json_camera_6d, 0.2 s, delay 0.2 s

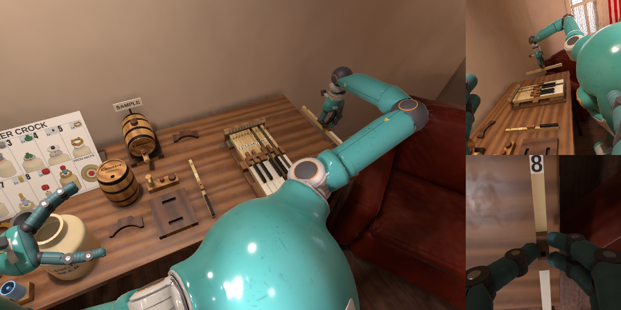R 402 -131 1150, 4 64 77, 91 -34 23, 7, tips 0 -13 145, 12 12 147, -12 12 146. L -304 133 548, 82 -39 43, 52 82 -25, 126, tips 0 75 145, 12 -74 147, -12 -74 147. Base. Camera 893, 0 -66 -75
{"right": {"position": [0.402, -0.131, 1.150], "rotation": [-0.409, -0.689, 0.598, 0.911, -0.339, 0.233], "gripper": 0.007, "thumb": [0.000, -0.013, 0.145], "index": [0.012, 0.012, 0.147], "middle": [-0.012, 0.012, 0.146]}, "left": {"position": [-0.304, 0.133, 0.548], "rotation": [0.253, -0.425, -0.869, 0.520, 0.817, -0.248], "gripper": 0.126, "thumb": [0.000, 0.075, 0.145], "index": [0.012, -0.074, 0.147], "middle": [-0.012, -0.074, 0.147]}, "base": [0.000, 0.000, 0.000]}

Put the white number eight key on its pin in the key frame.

{"right": {"position": [0.330, -0.119, 1.110], "rotation": [-0.409, -0.687, 0.600, 0.911, -0.339, 0.233], "gripper": 0.000, "thumb": [0.000, -0.001, 0.140], "index": [0.012, 0.002, 0.143], "middle": [-0.012, 0.004, 0.143]}, "left": {"position": [-0.304, 0.134, 0.548], "rotation": [0.253, -0.426, -0.869, 0.521, 0.817, -0.248], "gripper": 0.126, "thumb": [0.000, 0.075, 0.145], "index": [0.012, -0.074, 0.147], "middle": [-0.012, -0.074, 0.147]}, "base": [0.000, 0.000, 0.000]}
